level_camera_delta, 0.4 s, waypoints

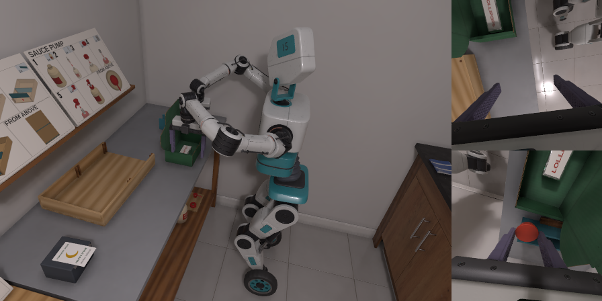R -87 822 1507, 3 92 38, -100 0 8, 55. L -110 780 1115, 0 100 0, 97 0 -22, 128. Base. Camera 972, 5 56 83, 100 -8 0

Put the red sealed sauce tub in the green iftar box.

R458533436499516500496 L500500500500500500500 B500500500
